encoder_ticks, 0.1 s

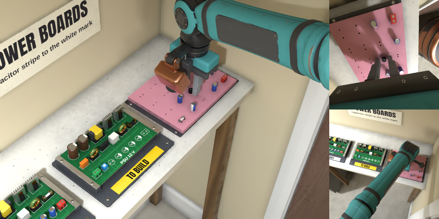R joints 10 12 99 0 69 -108, 751 -126 19, 0 0 -100, -99 -13 0, 22. Camera 173 539 873, 48 -48 -73, -68 -73 3
2166,2186,3172,2048,2830,818,22

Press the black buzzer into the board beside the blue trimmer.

2167,2187,3176,2048,2825,817,22
